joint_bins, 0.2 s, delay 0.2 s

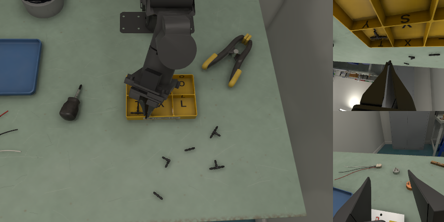R joints -62 -32 175 6 13 118, 276 -335 116, 92 35 -19, 37 -93 6, 75. L joints -1 -23 144 18 72 -21, 343 268 60, 62 -30 -73, 44 90 0, 5. Camera 569 255 612, -38 9 -92, 5 100 7

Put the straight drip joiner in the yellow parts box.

128 128 128 128 128 128 255 100 107 139 153 104 94 0
